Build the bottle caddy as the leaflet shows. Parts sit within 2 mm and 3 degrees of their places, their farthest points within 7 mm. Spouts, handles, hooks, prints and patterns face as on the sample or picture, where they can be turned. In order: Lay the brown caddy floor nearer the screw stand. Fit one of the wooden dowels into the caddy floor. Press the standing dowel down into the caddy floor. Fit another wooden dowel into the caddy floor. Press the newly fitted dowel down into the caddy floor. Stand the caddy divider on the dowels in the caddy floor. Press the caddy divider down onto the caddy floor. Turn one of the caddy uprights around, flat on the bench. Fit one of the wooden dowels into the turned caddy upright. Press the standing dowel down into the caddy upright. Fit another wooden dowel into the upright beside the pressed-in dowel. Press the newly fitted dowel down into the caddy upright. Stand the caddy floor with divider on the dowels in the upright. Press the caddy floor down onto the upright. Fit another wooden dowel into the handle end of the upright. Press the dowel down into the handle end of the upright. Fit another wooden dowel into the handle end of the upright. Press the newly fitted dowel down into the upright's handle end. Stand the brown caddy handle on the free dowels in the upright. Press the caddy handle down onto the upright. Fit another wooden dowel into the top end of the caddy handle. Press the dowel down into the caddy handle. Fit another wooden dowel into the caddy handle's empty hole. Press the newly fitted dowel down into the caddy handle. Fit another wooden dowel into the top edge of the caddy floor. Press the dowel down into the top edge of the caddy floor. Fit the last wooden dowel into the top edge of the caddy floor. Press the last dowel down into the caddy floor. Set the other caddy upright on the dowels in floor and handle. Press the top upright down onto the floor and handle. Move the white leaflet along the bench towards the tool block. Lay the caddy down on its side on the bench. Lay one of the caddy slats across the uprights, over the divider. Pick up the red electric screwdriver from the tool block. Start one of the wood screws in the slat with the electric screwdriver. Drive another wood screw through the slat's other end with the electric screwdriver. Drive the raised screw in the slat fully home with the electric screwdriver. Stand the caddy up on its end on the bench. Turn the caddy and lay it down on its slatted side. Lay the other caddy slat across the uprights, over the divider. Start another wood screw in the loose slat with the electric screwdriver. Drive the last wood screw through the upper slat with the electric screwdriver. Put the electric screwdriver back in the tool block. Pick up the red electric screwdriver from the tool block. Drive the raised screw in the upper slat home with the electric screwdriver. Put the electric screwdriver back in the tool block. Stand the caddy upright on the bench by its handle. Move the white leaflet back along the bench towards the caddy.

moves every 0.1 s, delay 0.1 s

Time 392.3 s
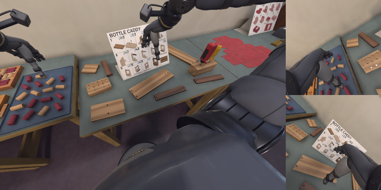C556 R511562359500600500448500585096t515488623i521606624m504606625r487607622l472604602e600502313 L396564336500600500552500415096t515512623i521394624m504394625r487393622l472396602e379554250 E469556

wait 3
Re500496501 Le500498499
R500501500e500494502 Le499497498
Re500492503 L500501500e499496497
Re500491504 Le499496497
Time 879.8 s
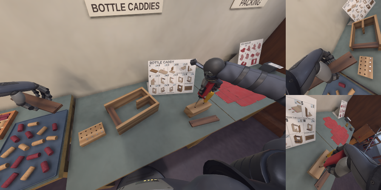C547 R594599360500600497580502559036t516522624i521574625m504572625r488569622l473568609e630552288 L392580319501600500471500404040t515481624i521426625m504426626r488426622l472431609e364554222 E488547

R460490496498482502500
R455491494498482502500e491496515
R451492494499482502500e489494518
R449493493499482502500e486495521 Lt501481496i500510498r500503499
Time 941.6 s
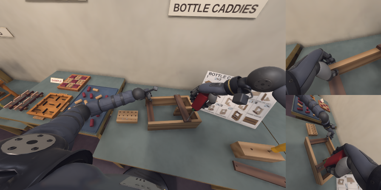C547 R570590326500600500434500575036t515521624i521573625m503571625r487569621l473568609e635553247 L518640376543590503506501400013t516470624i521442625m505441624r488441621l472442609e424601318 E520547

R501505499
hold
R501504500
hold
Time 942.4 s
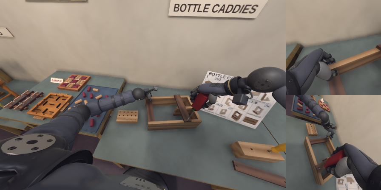C547 R570590326500600500434500575036t515521624i521573625m503571625r487569621l473568609e635553247 L518640377543590503506501400013t516470624i521442625m505441624r488441621l472442609e424601318 E520547

hold
hold
hold
Lt502484495m499502499l502501500
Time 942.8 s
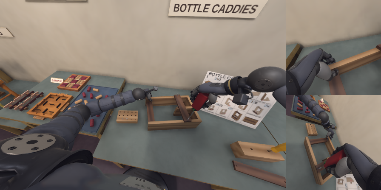C547 R570590326500600500434500575036t515521624i521573625m503571625r487569621l473568609e635553247 L518640377543590503506501400013t516470623i521442625m505441624r488441621l472442609e424601318 E520547

R500504499
R500502499
R501501500
R501500500
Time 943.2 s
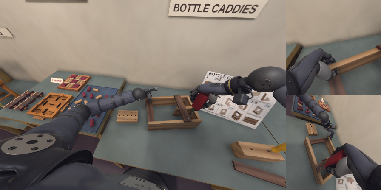C547 R570589326500600500434500575036t515521624i521573625m503571625r487569621l473568609e635553247 L518640376543590503506501400013t516470624i521442625m504441624r488441621l473442609e424601318 E520547

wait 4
Lt502484496l500501500
hold
hold
R498500500
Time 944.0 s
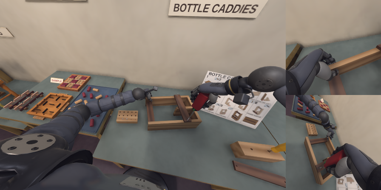C547 R570589326500600500434500575036t515521624i521573625m503571625r487569621l473568609e635553247 L518640376543590503506501400013t516470624i521442625m504441624r488441621l472442610e424601318 E520547

R497500500
R496500500 Ll501502499
R496500500
R495501500
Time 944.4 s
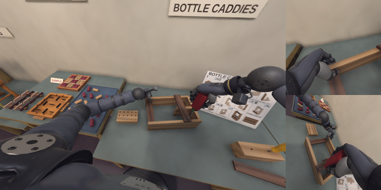C547 R569589326501600500434501575036t515521624i521573625m503571625r487569621l473568609e635553247 L518640376543590503506501400013t515470624i521442625m504441624r488441621l472442609e424601318 E520547

R496501500
hold
R501500500t503535488r501495499
hold
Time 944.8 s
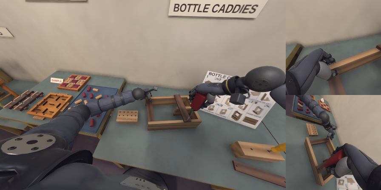C547 R568589326501600499434501575036t515521624i521573625m503571625r487569621l473568609e634553248 L518640376543590503506501400013t516470624i521442625m504441624r488441621l472442609e424601318 E520547

hold
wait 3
R502502500
R503504500
R504506501
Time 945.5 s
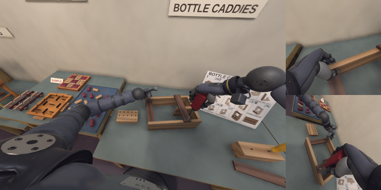C547 R569590326501600500434501575036t515521624i521573625m503571625r488569621l473568609e635553247 L518640376543590503506501400013t516470624i521442625m504441624r488441621l472442609e424601318 E520547

R504507501
hold
R502506500
hold
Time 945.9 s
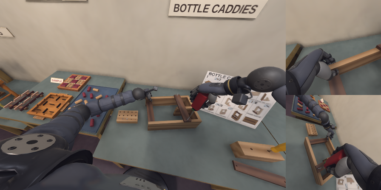C547 R570590326500600500434500575036t516521624i521573625m503571625r488569621l473568609e635553247 L518640377543590503506501400013t516470624i521442625m504441624r488441621l472442609e424601319 E520547

hold
Lt501484495r500501500l500501500
hold
hold
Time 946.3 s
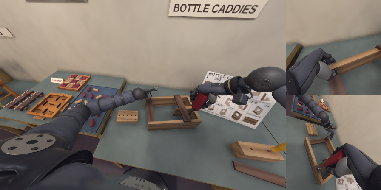C547 R570590326500600500434500575036t516521624i521573625m503571625r488569621l473568609e635553247 L518640377543590503506501400013t515470624i521442625m504441624r488441621l472442609e424601319 E520547

hold
Lr500503499l501502500
hold
R501504500
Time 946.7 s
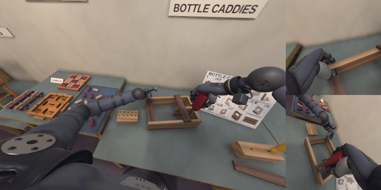C547 R570590326500600500434500575036t516521624i521573625m503571625r488569621l473568609e635553247 L518640377543590503506501400013t515470624i521442625m504441624r487441621l472442610e424601319 E520547

R501503500
R501502500
R501501500
hold
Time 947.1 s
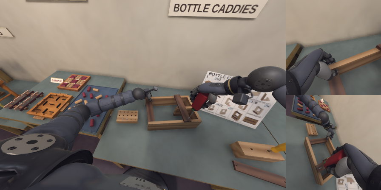C547 R570589326500600500434500575036t516521624i521573625m503571625r488569621l473568609e635553247 L518640376543590503506501400013t515470624i521442625m504441624r487441621l472442610e424601318 E520547

hold
hold
hold
hold
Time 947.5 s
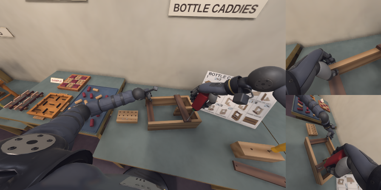C547 R570589326500600500434500575036t516521624i521573625m503571625r488569621l473568609e635553247 L518640376543590503506501400013t515470624i521442625m504441624r487441621l472442610e424601318 E520547

Rt501535488i500478494
hold
hold
hold
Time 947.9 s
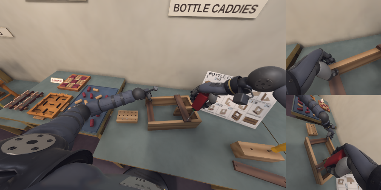C547 R570589326500600500434500575036t516521624i522573625m504571625r488569621l473568609e635553247 L518640376543590503506501400013t515470624i521442625m504441624r487441621l472442610e424601318 E520547

hold
hold
hold
hold
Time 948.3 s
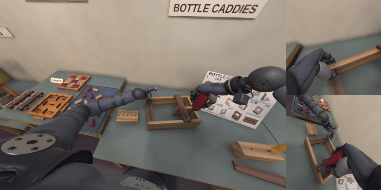C547 R570589326500600500434500575036t516521624i522573625m504571625r488569621l473568609e635553247 L518640376543590503506501400013t515470624i521442625m504441624r487441621l472442610e424601318 E520547

hold
hold
hold
hold
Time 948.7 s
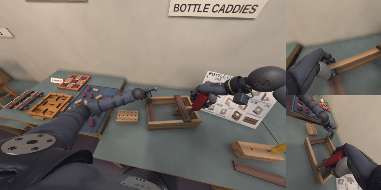C547 R570589326500600500434500575036t516521624i522573625m504571625r488569621l473568609e635553247 L518640376543590503506501400013t515470624i521442625m504441624r487441621l472442610e424601318 E520547

hold
Lt500484495m501501500l501502499
hold
hold
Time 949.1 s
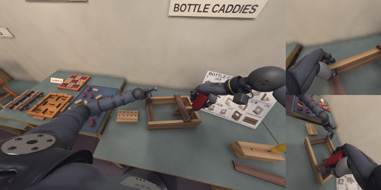C547 R570589326500600500434500575036t516521624i522573625m504571625r488569621l473568609e635553247 L518640376543590503506501400014t515470624i521442625m504440625r487441621l472442610e424601318 E520547

hold
hold
hold
hold
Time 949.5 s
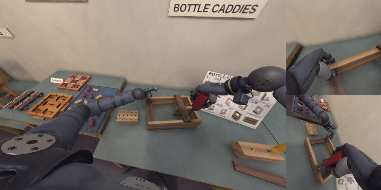C547 R570589326500600500434500575036t516521624i522573625m504571625r488569621l473568609e635553247 L518640376543590503506501400014t515470624i521442625m504440625r487441621l472442609e424601318 E520547

hold
hold
hold
hold
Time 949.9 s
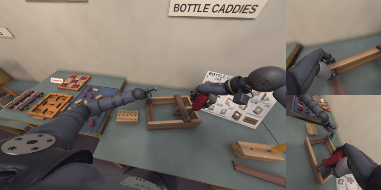C547 R570589326500600500434500575036t516521624i522573625m504571625r488569621l473568609e635553247 L518640376543590503506501400014t515470624i521442625m504440625r487441621l472442609e424601318 E520547

hold
hold
hold
hold
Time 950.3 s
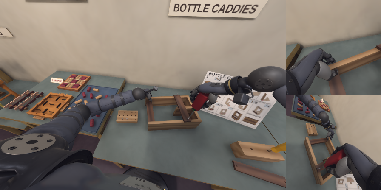C547 R570589326500600500434500575036t516521624i522573625m504571625r488569621l473568609e635553247 L518640376543590503506501400014t515470624i521442625m504440625r487441621l472442609e424601318 E520547

hold
hold
hold
hold
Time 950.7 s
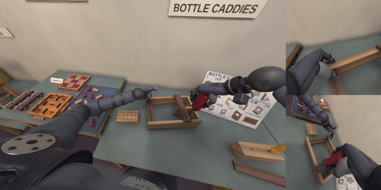C547 R570589326500600500434500575036t516521624i522573625m504571625r488569621l473568609e635553247 L518640376543590503506501400014t515470624i521442625m504440625r487441621l472442609e424601318 E520547

hold
hold
hold
hold
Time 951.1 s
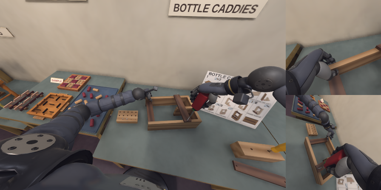C547 R570589326500600500434500575036t516521624i522573625m504571625r488569621l473568609e635553247 L518640376543590503506501400014t515470624i521442625m504440625r487441621l472442609e424601318 E520547

hold
hold
hold
hold
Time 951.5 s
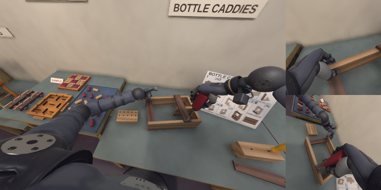C547 R570589326500600500434500575036t516521624i522573625m504571625r488569621l473568609e635553247 L518640376543590503506501400014t515470624i521442625m504440625r487441621l472442609e424601318 E520547

hold
hold
hold
hold
